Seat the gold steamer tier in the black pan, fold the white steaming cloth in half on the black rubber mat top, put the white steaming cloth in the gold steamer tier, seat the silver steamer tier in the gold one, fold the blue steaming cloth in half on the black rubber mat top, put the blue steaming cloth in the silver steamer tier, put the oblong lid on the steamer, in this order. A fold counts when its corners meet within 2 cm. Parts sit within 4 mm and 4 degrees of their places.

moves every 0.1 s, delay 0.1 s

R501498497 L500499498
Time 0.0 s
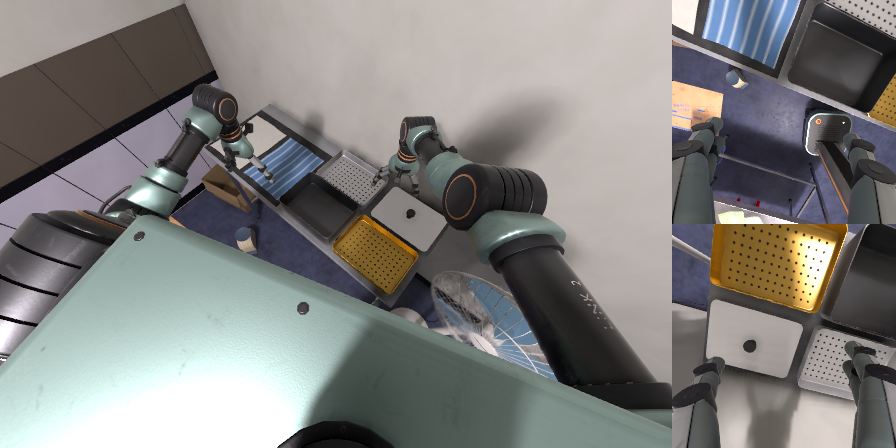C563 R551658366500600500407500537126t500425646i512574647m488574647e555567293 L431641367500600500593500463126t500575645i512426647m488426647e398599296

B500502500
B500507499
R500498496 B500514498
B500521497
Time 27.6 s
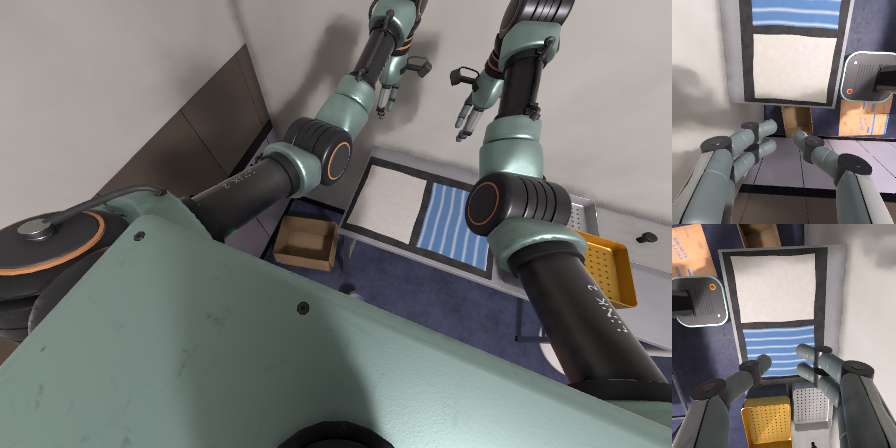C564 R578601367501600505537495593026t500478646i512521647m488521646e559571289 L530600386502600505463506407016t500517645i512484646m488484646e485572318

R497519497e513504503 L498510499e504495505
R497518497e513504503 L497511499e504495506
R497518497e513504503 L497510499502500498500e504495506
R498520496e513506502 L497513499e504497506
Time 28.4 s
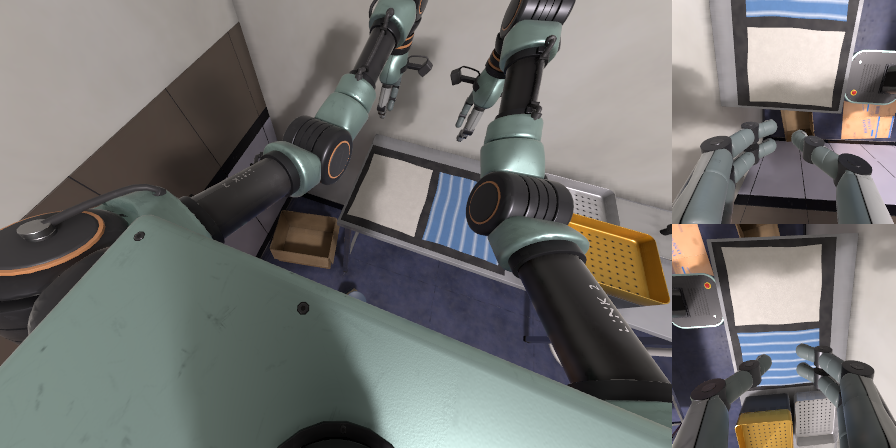C564 R579601367501600505537495593026t500478646i512521647m488521646e559570289 L531600387502600505463506407016t500517645i512484646m488484646e486571318

R497520497e513506502 L497514498502500499500e504497505
R497519496e513506502 L497514498e504497505
R498520496e512507502 L497514498e504498505
R498520497e513506502 L497515498e504498505
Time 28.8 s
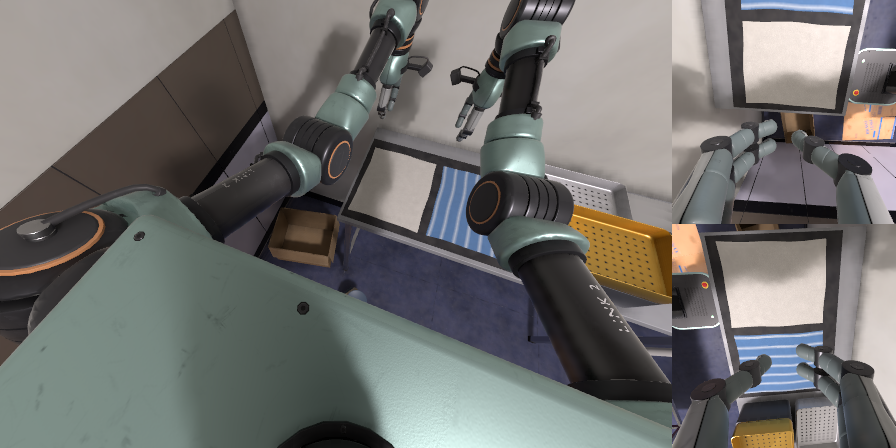C564 R579601367502600505537495593026t500478646i512521647m488521646e560570289 L530600387502600505463506407016t500517645i512484646m488484646e486572318

R498519497e512506502 L498515499e504497505
R497519497e512507502 L498515498e504498505
R497521497e512508502 L497516498501500499500e504499505
R497522497e512509502 L497518498e504500505
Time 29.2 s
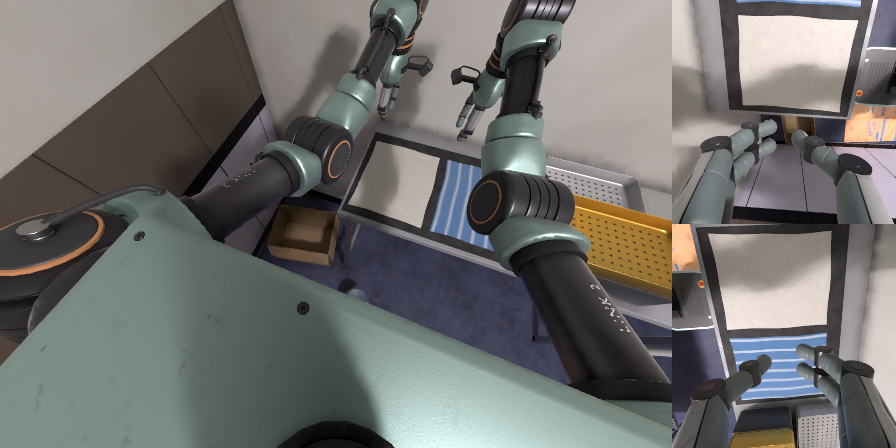C564 R579601368502600505537495593026t500478646i512521647m488521646e560570289 L531600387502600505463506407016t500517645i512484646m488484646e486571319

R498522497e512509502 L497519498e504501504
R498522497e512509502 L497519497e504502504
R498521497e512509502 L497518497e504501504
R497522496e511510502 L497520497e504502504
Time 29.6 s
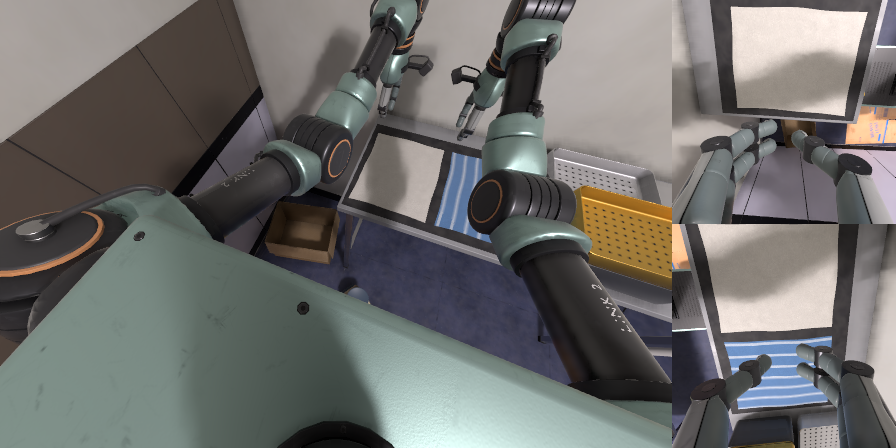C564 R579601368502600505537495593026t500478646i512521647m488521646e560570289 L531600387502600505463506407016t500517645i512484646m488484646e486571319

R497521496e511509502 L497519497e503500504
R497518497e511506502 L497516497e504497504
R498517497e512505502 L497516497500500500500e504496505
R498520497e512508502 L497519497e504499505
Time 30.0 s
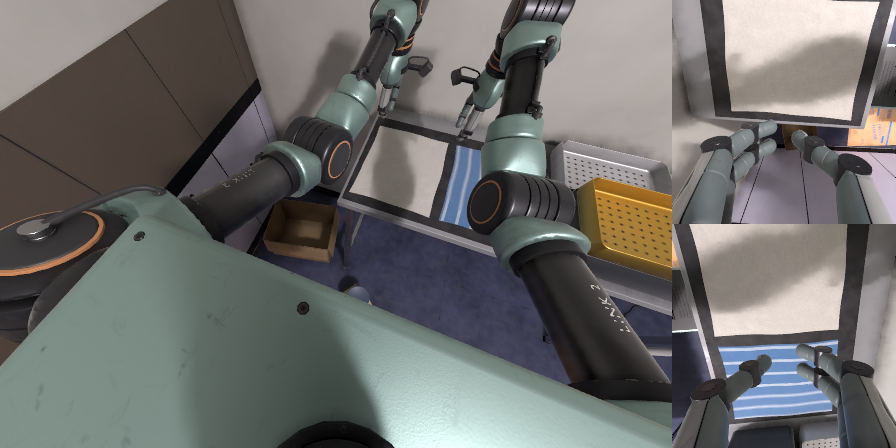C564 R579601368502600505537495593026t500478646i512521647m488521646e560570289 L531600387502600505463505407016t500517645i512484646m488484646e487571319

R498522497e511510502 L497521497e503502504
R498521497e511509502 L497520498e503502504
R498520497e511509502 L497520497e503501504
R498520497e511509502 L497520496e503501504
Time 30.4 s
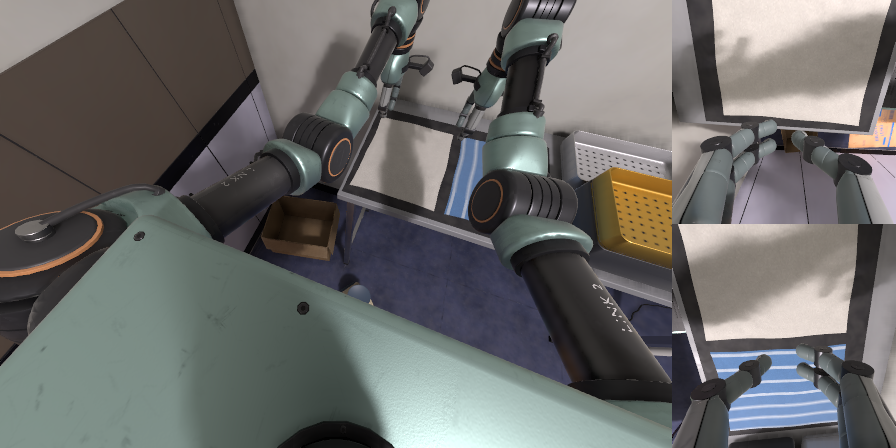C564 R579601368502600505537495593026t500478646i512521647m488521646e561569290 L531600387502600505463506407016t500517645i512484646m488484646e487570319

R498518497e511508502 L497518496e503500504
R498514497e511506502 L497514497e503497505
R497510497e511501502 L497510497e503492505
R497507497e510497501 L496507496e503488504
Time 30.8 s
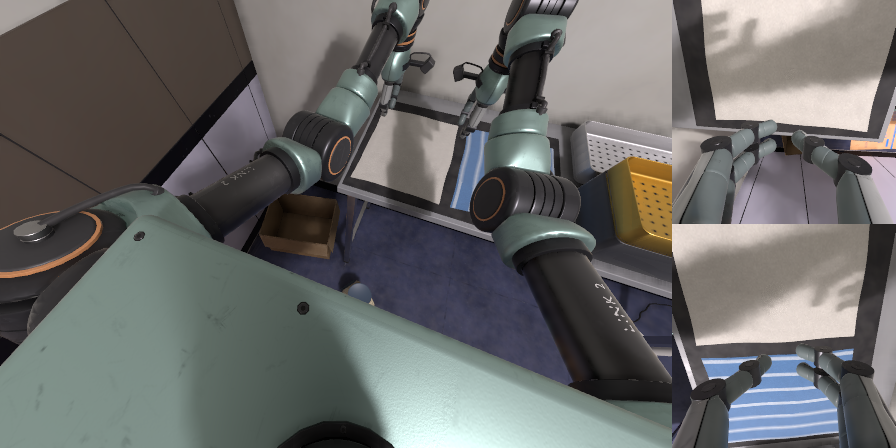C564 R580599368502600505537495593026t500478646i512521647m488521646e561568290 L531599387502600505463506407016t500517645i512484646m488484646e487569319

R498503497 L496503496
hold
R498502497
hold
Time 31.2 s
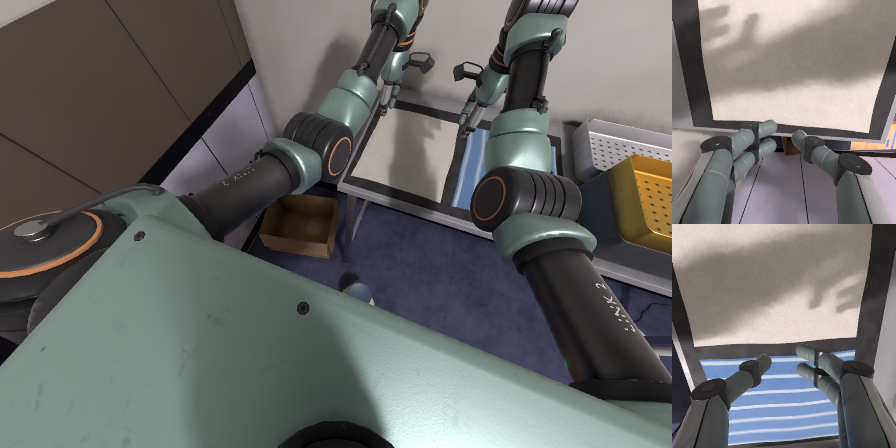C564 R580599368502600505537495593026t500478646i512521647m488521646e561568290 L531599387502600505463506407016t500517645i512484646m488484646e487570319

hold
R496507495501500499500t500502500i500499500m500499500 L497507496
R494515494502500499500t500505500i500495500m500495500 L496516495502500499500
R492526494503500498500 L494527493503500498500
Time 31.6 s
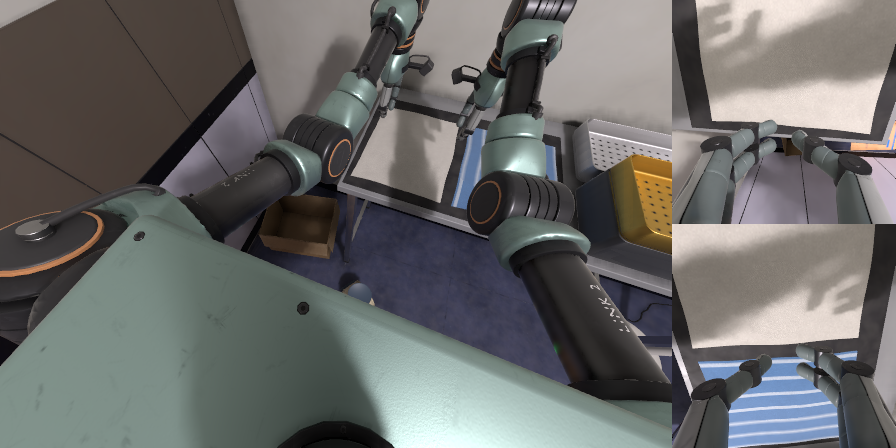C564 R579603367502600507537493592024t500479646i512520647m488520646e560573289 L531602387502600507463507407016t500517645i512484646m488484646e487573318

R492534493505500498500t500501500i500499500m500499500 L494535492504501498500
R492535492504500498500t500505498i500497499m500497499 L494536493504501498500
R492531494503499498500t500501500i500499500m500501500 L495533494503500498500
R494524496502499498500t500505498i500497499m500497499 L496525496502500499500
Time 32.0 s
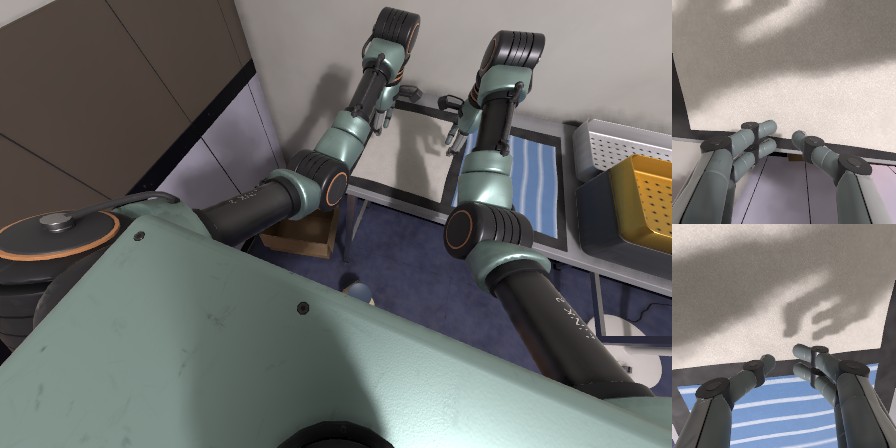C564 R576617365504599512537487592016t500484645i512517646m488517646e554586284 L529617384505599512463513408016t500517645i512484646m488484646e485587312

R497518497501500499500t500507498i500495499m500495499 L497518497
R498512498t500508497i500494498m500493498 L498511498501500500500
R499508498t500497502i500501501m500500501 L498507498
L498503498
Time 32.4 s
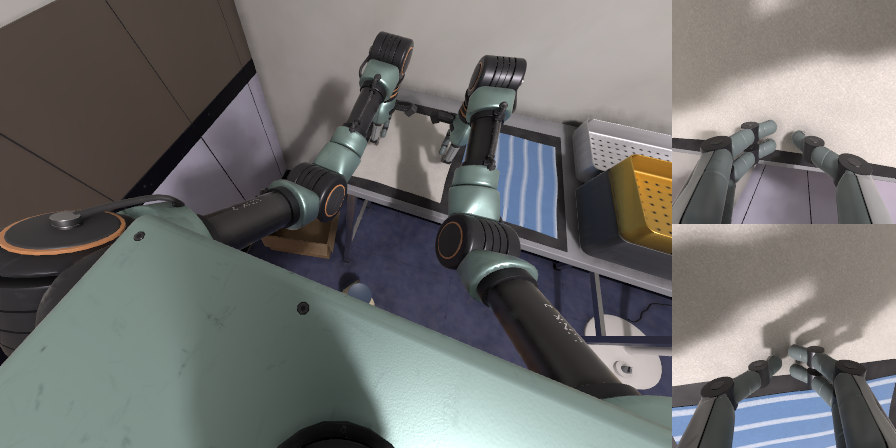C564 R576623365505599513537486592005t500490643i512512645m488512645e554589282 L529622384505599513463514408016t500517645i512484646m488484646e485590310

hold
Rt500493502 L498502499t500500501
Rt500493502m500501500
Rt500492502
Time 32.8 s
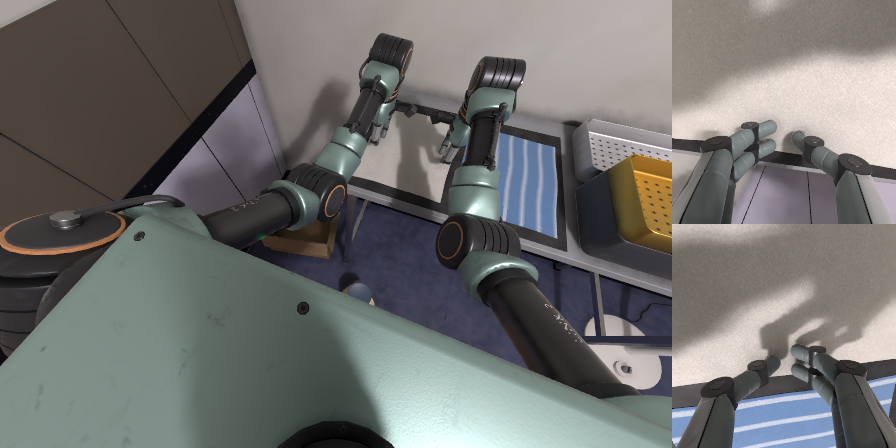C564 R576622365505599513537486592012t500487644i512516647m488515647e554589282 L529622384505599513463514408015t500517645i512484646m488484646e485590310

R498502499t500492502 L499502500
R499503502 L500502503
R501503506t500493502 L501502507
R503503510t500494502 L503502511
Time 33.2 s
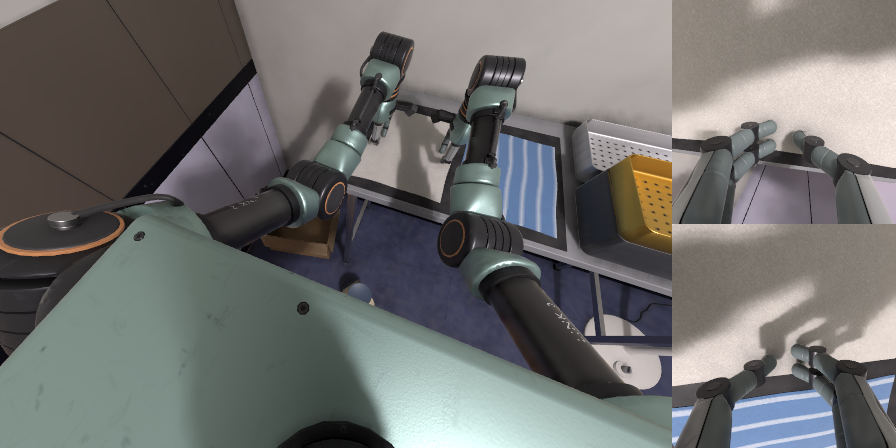C563 R577622367505599513537486592018t500481645i512516647m488516646e555587284 L530622386505599513463514408017t500518646i512484646m488484646e485588312

R504504513 L504502513
R505505513t500502500 L504502514
R505506514t500507499 L503501513
R505506513t500510499 L502500511t500498499
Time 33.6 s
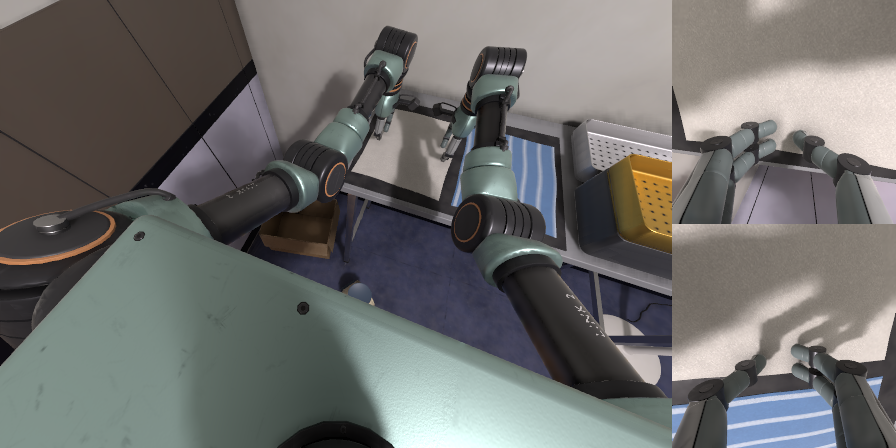C563 R579621373505599512537487592027t500472647i512516647m488516646e559577288 L533622393505599513463513408017t500518646i512484646m488484646e485579318

R503506506t500513498 L500500506
Rt500514498
Rt500509498i500499500m500499500
Rt500509497i500495499m500495499
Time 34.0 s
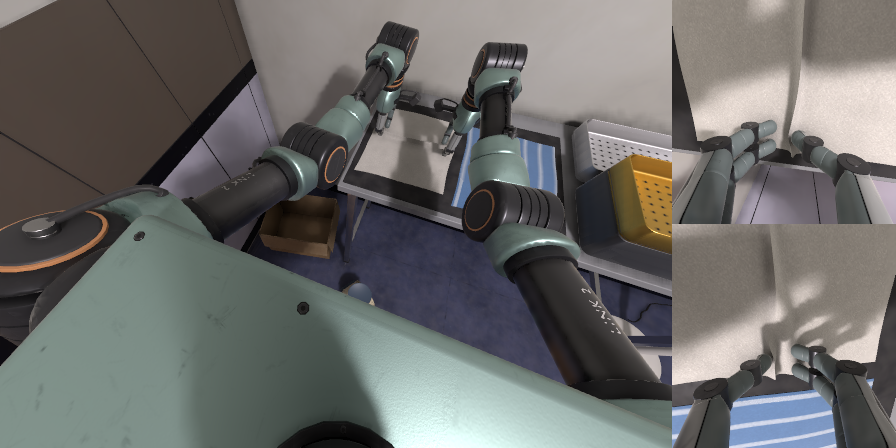C564 R580622375505599512537487592019t500480646i512516647m488516646e560574289 L534622395505599513463514408015t500516645i512484646m488484646e485575319

R499504498t500509496i500492498m500492498 L497500495t500501500
Rt500506498i500494499m500495499
Ri500497499
hold
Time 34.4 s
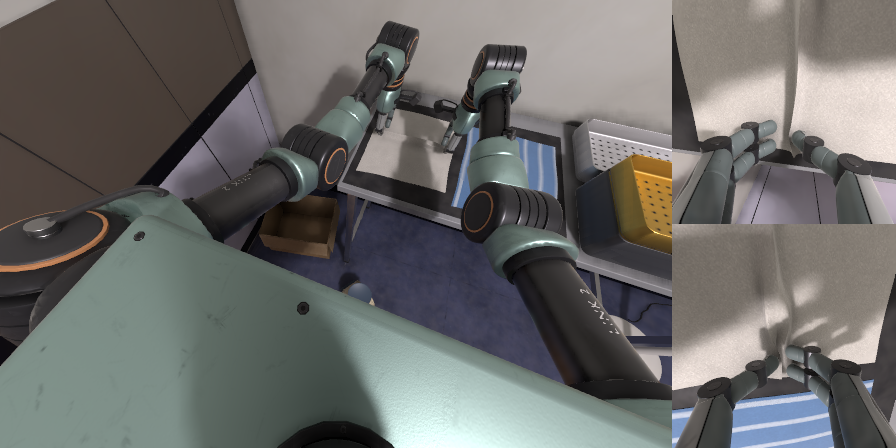C564 R580622375505599513537486592007t500486644i512509645m488510645e560575288 L534622395505599513463514408016t500517645i512484646m488484646e485575319

Rt500500501i500501501m500501501
Rt500501500i500499500m500499500 Lt500497500i500504500m500504500
Rt500510496i500493497m500493497 Lt500496500
R498502496t500520490i500485493m500485493 Li500505500m500505500
Rt500499502i500500502m500500502 Lt500496500i500505500m500505500
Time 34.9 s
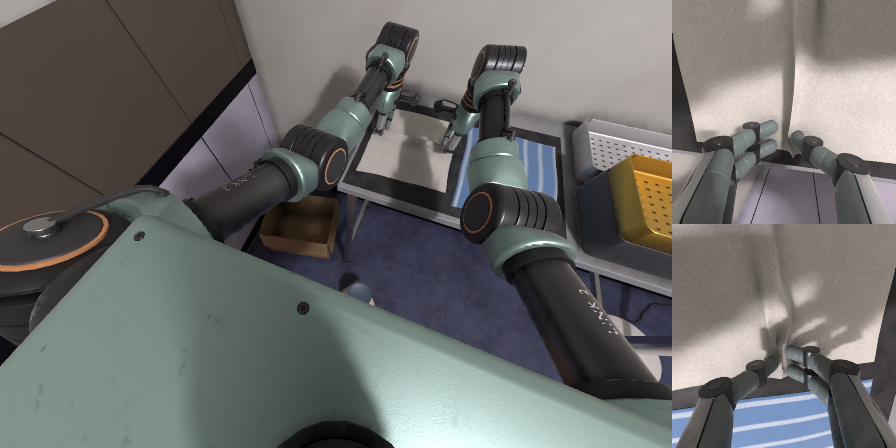C564 R580622375505599513537486592000t500490643i512506644m488507644e560575288 L533622395505599512463513408011t500515645i512487646m488487646e485575319

Rt500492504i500501503m500504503 Lt500496500i500505500m500505500
Rt500500501i500500501m500499500 Lt500496500i500505500m500505500
Rt500515493i500489494m500488494 Lt500496500i500505500m500505500
Rt500525486i500481489m500480489 Lt500495500i500505500m500505500
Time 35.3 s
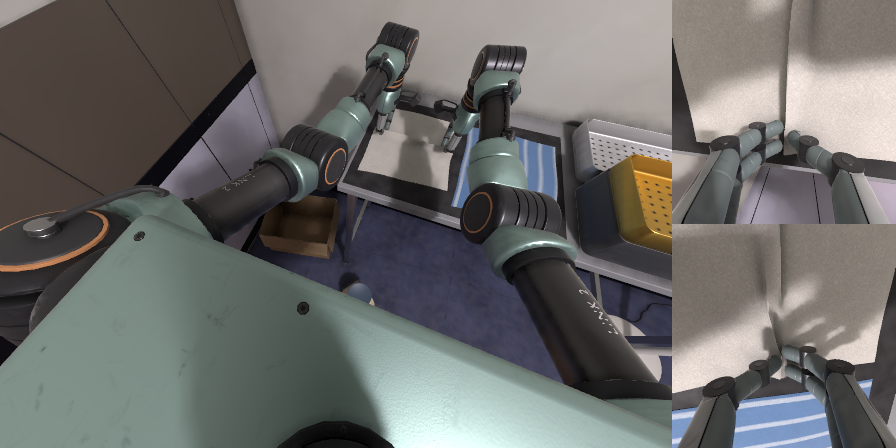C564 R580622375505599513537486592000t500490644i512505646m488507646e560575288 L533622395505599512463513408002t500511645i512492647m488492647e485575319

Ri500483491m500482491 Lt500495500i500505500m500505500
Lt500494500i500505500m500506500
Lt500493497i500505498m500506498
Lt500482491i500514493m500515493
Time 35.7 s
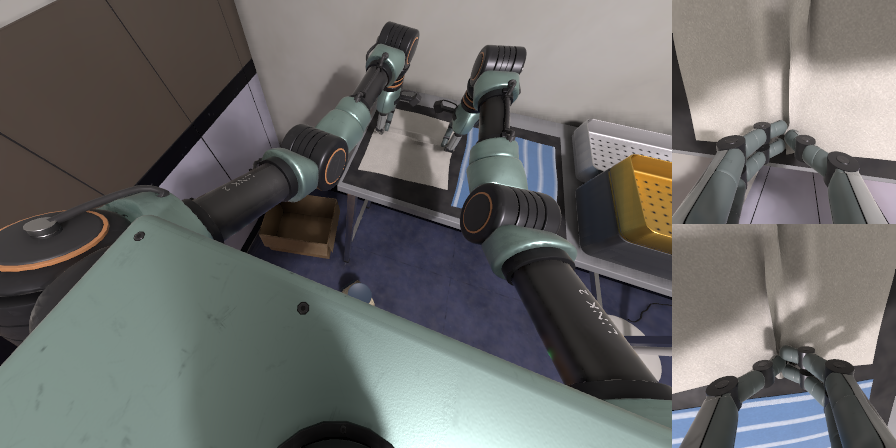C564 R580622375505599513537486592000t500493643i512503644m488505645e560575288 L534622395505599512463513408000t500509647i512495648m488495648e485575319

Lt500472483i500522488m500522487
Lt500471481i500523487m500524486
hold
L496500496t500473483m500522488
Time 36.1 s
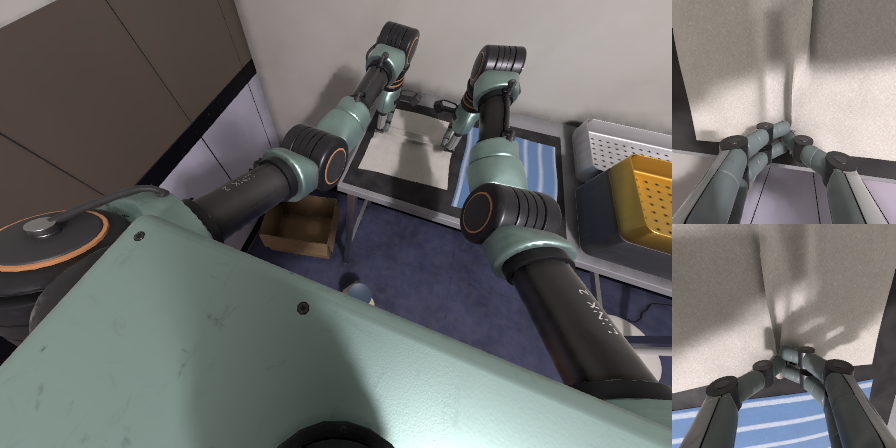C564 R580622375505599513537486592000t500493643i512503644m488505645e560575288 L534622395505599512463513408000t500506645i512499646m488498646e485575319

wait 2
Lt500473483
hold
R498502496
L496501496
L496500496
R498499496 L496498496
R498496496500499499500 L497494495
R497488497501499499500 L497486495501499499500
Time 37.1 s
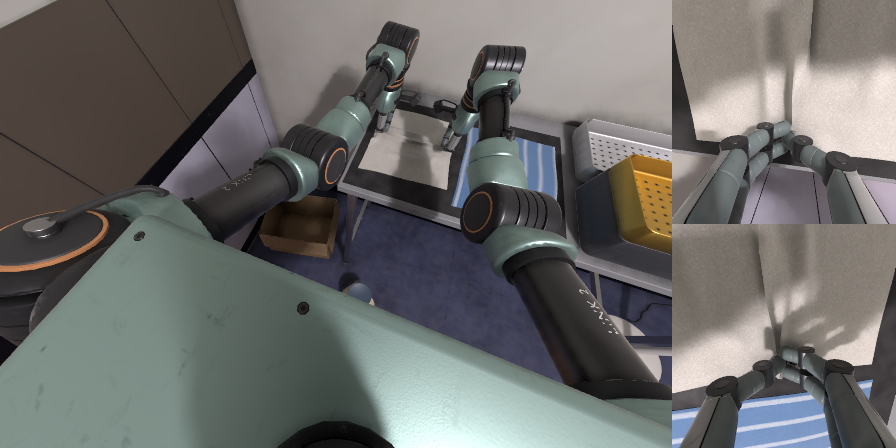C564 R580622375505599513537486592000t500493643i512503644m488504644e560575288 L534622395505599512463513408000t500506645i512499646m488498646e485575319

R497479496502499499500 L497478495
R497471496503499498500 L497470495502500499500
R497470497503499498500 L498467496503500498500
R497476497 L498473498503500498500
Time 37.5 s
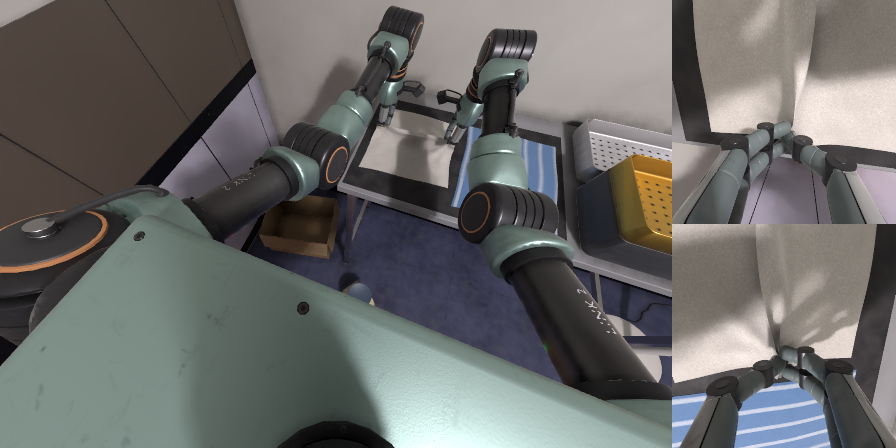C564 R579612375506598516536482592000t500493643i512503644m488504644e558575288 L534612394506599514463515408000t500506645i512499646m488498646e486574318

R497485497 L498482498502500499500
R498493498 L498491497
hold
Rm500483491
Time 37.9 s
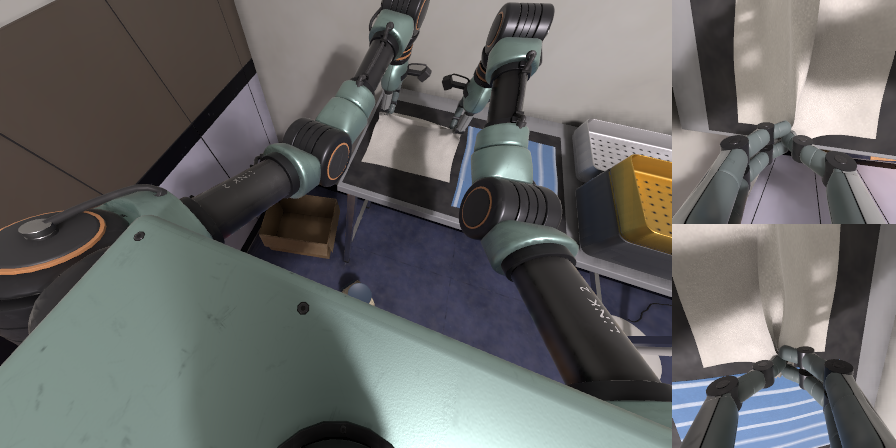C564 R579606375507598517536482592000t500493643i512503644m488504644e559573289 L534606394507599516464517408000t500506645i512499646m488498646e486572319

R498500497
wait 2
R497501498 L496501497
R497501499 L496502498
R497501498501500499500
hold
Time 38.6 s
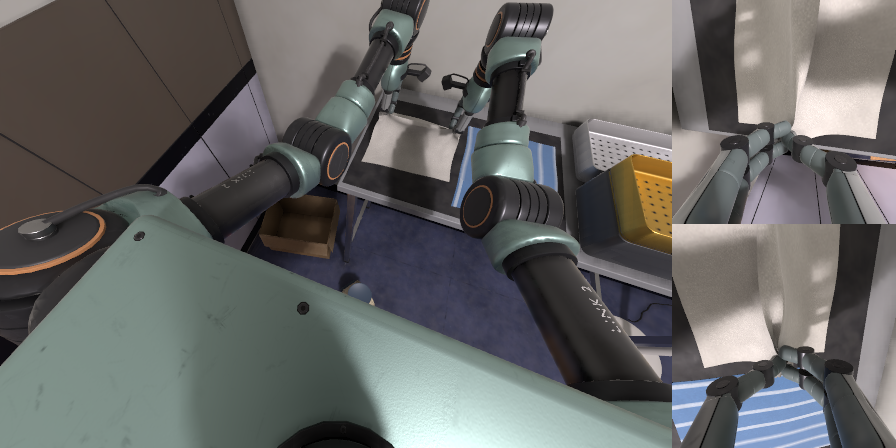C564 R579606376507598517536482592000t500493643i512503644m488504644e558573289 L534606394507599516464517408000t500506645i512499646m488498646e486572319

hold
hold
hold
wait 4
R500492502501500500500 L499492501502500499500
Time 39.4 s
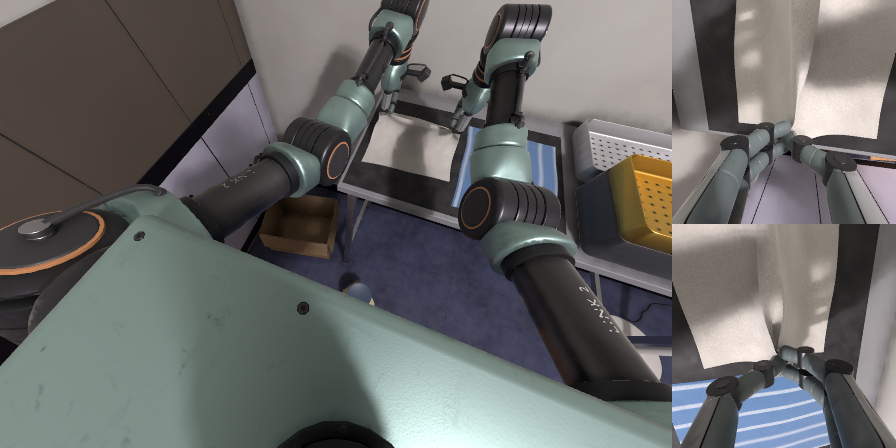C564 R579607376507598518536481591000t500493643i512503644m488504644e558573289 L534606394507599516464517408000t500506645i512499646m488498646e486572319

R502483507503500500500 L501483506504500498500
R504471512506501499500 L504470512507501497500
R505463517509501498500 L507462516510501496500
R507464521511501498500 L508462519512501495500
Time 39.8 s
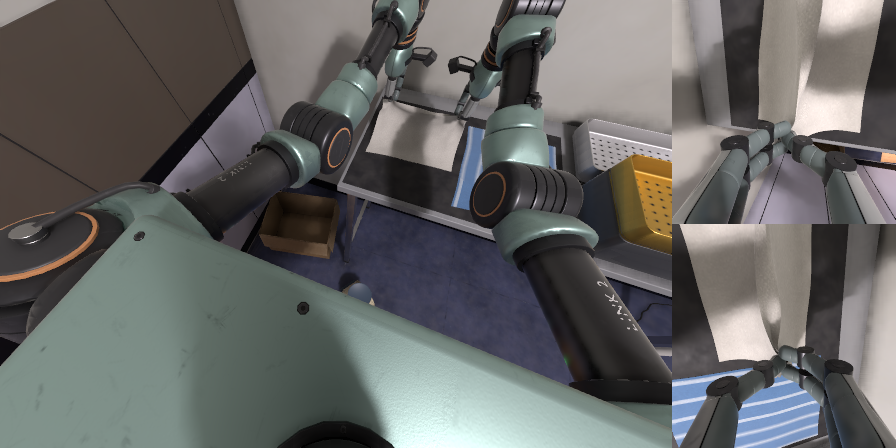C564 R581595383508596526537473589000t500493643i512503644m488504644e560563291 L537594401510596525464527411000t500506645i512499646m488498646e487563321

R508472521513501497500 L507471520514501494500
R509480523516501495500 L507479522516500493500
R509488524518500494500 L508487523517500493500
R509491524518500494500 L508490523517500493500
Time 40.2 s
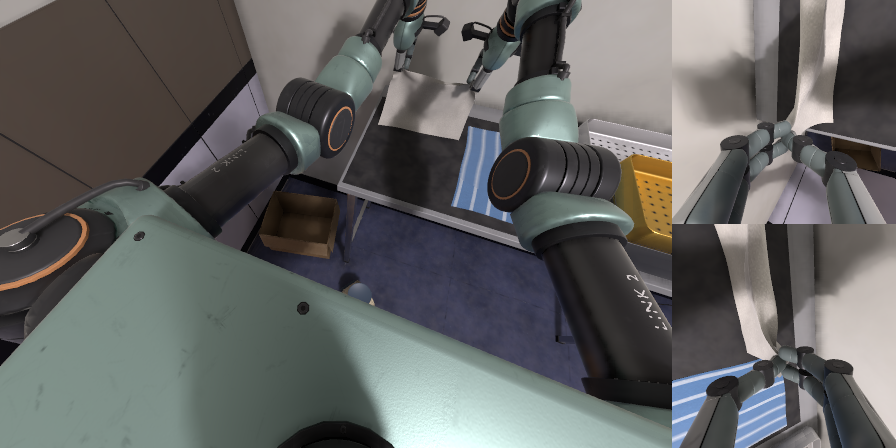C564 R587585396514587546536452580000t500494643i512503644m488504644e562558292 L543584414519587545467549419000t500506645i512499646m488498646e487558322

R509491522517501494500 L507491520517500493500
R507495516513501494500 L504494514514500494500
R503500508508500496500 L500500507509500496500
R496509493499499499500 L494509493499500500500
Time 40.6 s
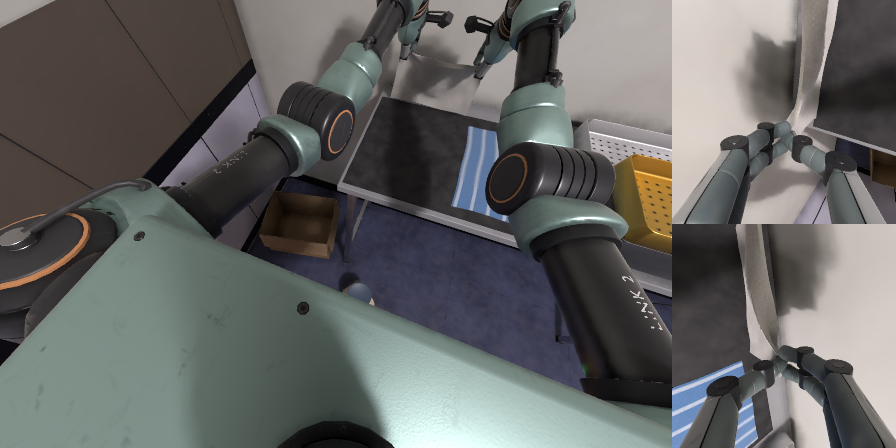C564 R591582405521576562533435569000t500494643i512502644m488504644e562559292 L547582424525575561471566430000t500506645i512499646m488498646e487560322

R490518479490499502500 L488516479491500503500
R486522471485499504500 L485518470487500505500
R485523468484499505500 L484518468486500506500
R485527467484499505500 L484518468486500505500
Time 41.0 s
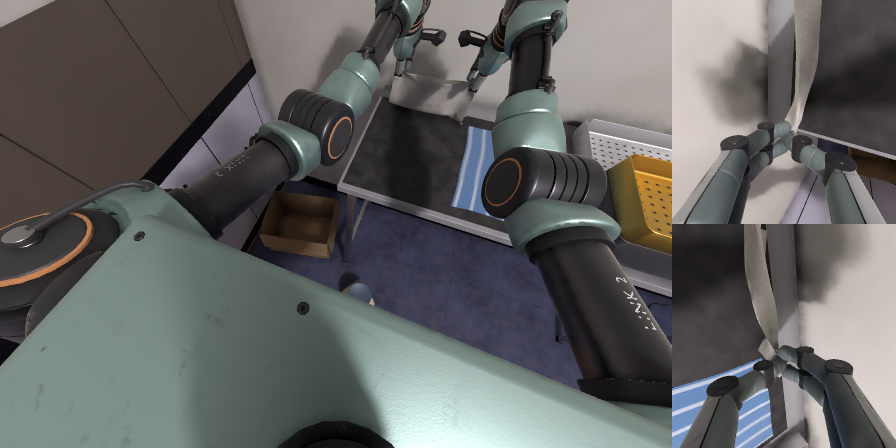C564 R587591396516587546535451580000t500494642i512502644m488504644e561562291 L543593414517588544466547419000t500505645i512499646m488499646e487563321

R485531466483499505500 L484521468486500505500
R485533466483500505500 L484524468487500505500
R485535465484500505500 L485525468487500504500t500480486m500515490
R486535465485499505500 L485527468487500504500t500483489i500513493m500513492
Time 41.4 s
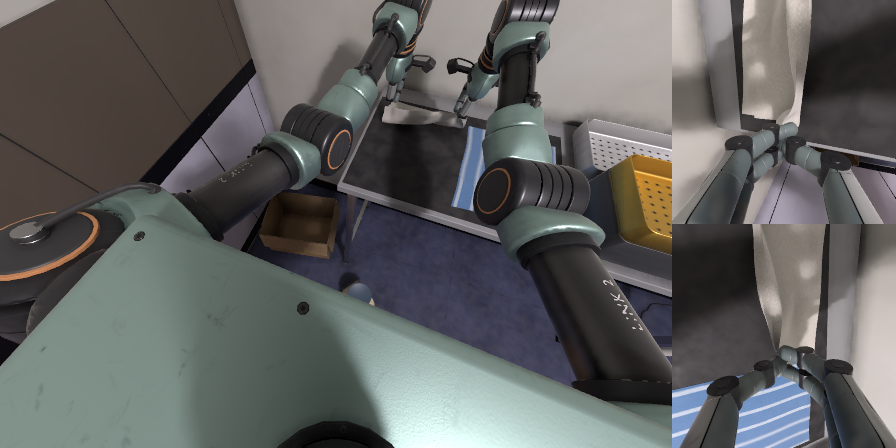C564 R581606383508597524538475589000t500494642i512502644m488504644e560567290 L537607400509597522463524410000t500497641i512506643m488505643e486569320

R487534466485499504500 L485525471488500504500t500483488i500513492
R488530471488500503500 L487522474490500504500t500508505i500490504m500490504
R490524476491500503500 L489517479493500503500
R493516482494499502500 L491510485497500501500
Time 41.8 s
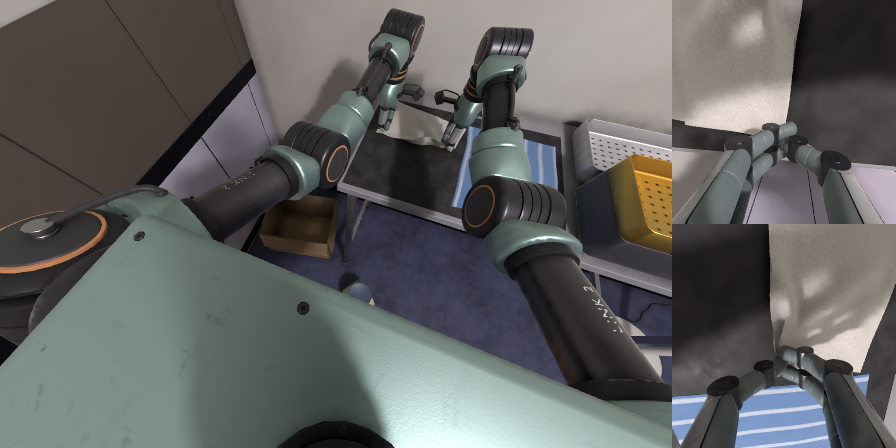C564 R577619371502600506538494592000t500495642i512502644m488504644e559573289 L532620389501600505462505408000t500498642i512503644m488502644e486575318

R495508488 L494504491499500500500t500507503m500494502
R496503493499500500500 Lt500508503i500493502m500494502
R497502495 L497497497
L497497497t500509503i500493503m500493503
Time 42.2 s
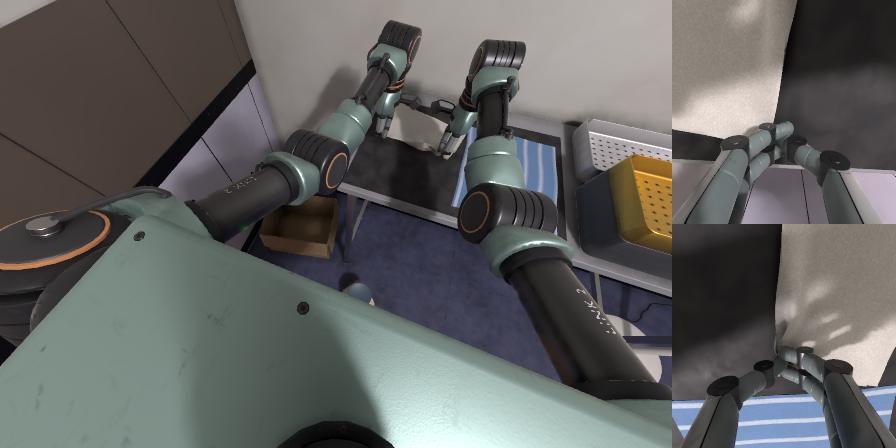C564 R576621369501600503538497592000t500495642i512502644m488504644e559575288 L531621388501600503462503408000t500498642i512502644m488501644e486577317

Lt500508503i500493503m500494503
hold
Lt500508503m500493503
Lt500508502i500492503
L497498497t500509502
Lt500508502
Lt500507502i500492503m500493503
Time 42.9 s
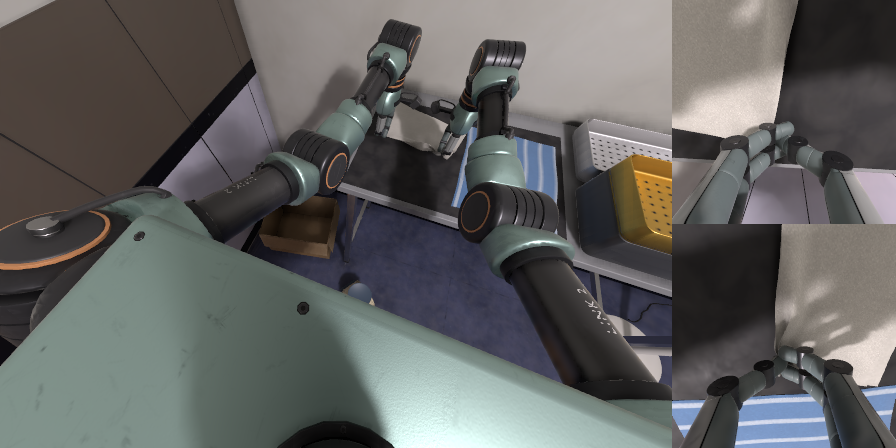C564 R576621369501600503538497592000t500495642i512502644m488504644e559575288 L532621388501600503462503408000t500499641i512502643m488502644e486576318

Lt500507502
Li500491504m500492503
Rt500517490i500487493m500486493 Lt500509503i500489505m500490504
Rt500505497i500499498m500497498 Lt500516503i500482505m500483504
Rt500491502i500512502m500510501 Lt500524503i500476505m500476505
Rt500485503i500517502m500515502 Lt500526504i500477505m500473505
Rt500483503i500517502m500517502 L497498496i500478505
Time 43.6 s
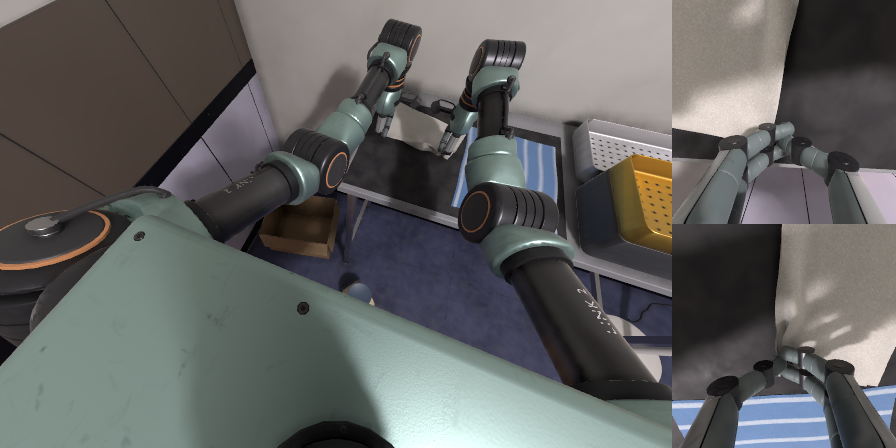C564 R576621369501600503538497592000t500492643i512507645m488507645e559575288 L532621388501600503462503408005t500512642i512491646m488489647e486577318

Rt500490502i500510501m500510501 Lt500508501i500490501m500492500
Rt500497501i500503501m500504501 Lt500501501i500496500m500499500
Lt500499501i500500499
Rt500502499i500499500m500498500 Lt500498501m500502499
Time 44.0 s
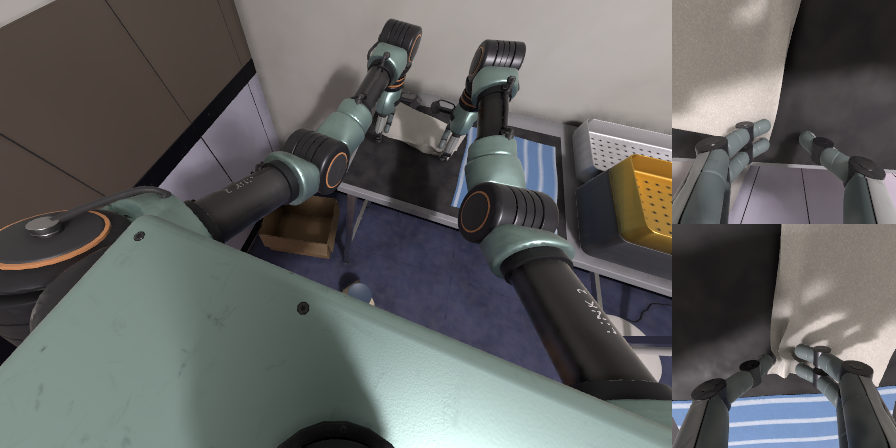C564 R576621369501600503538497592024t500479646i512520647m488520647e559575288 L532621388501600503462503408030t500524644i512478648m488477648e486577317

Rt500506498i500495499m500495499 Lt500498500i500501499m500502499
Lt500498500i500501499m500502499
Rt500503499i500497499m500497499 Li500501500
Lt500498501i500501500m500501500
Rt500499501 Li500501500m500501500
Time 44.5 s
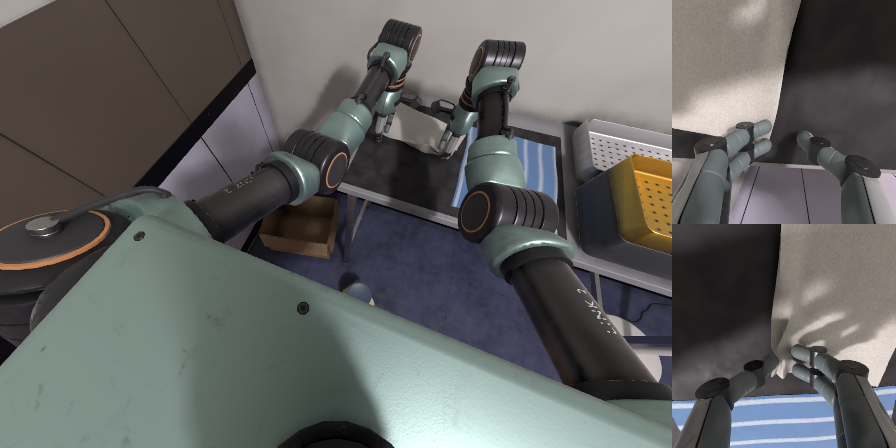C564 R576621369501600503538497592015t500484644i512516646m488516646e559575288 L532621388501600503462503408025t500521645i512479647m488479647e486577317

Ri500501501m500501501 Lm500501500
Rt500499501
R498497496 L497495496t500499500i500501499m500501499
R498491496 L497489496i500501500m500501500
R498486496 L497484497i500501500
R498484496t500497501i500503500m500502500 L496482497
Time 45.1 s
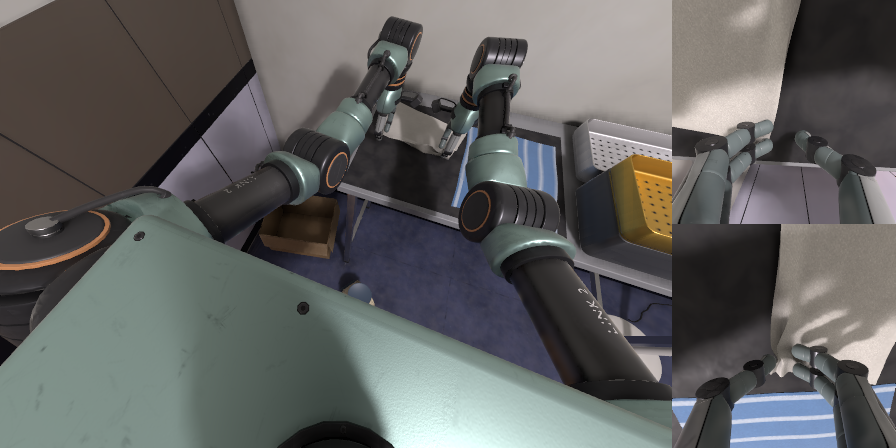C564 R576618369501600503538497592017t500483645i512517647m488517647e559574288 L532618387501600503462503408023t500521645i512480647m488480647e486575318

R498487496 L496486497
Ri500502500m500502500 L497493497
hold
Rt500499500
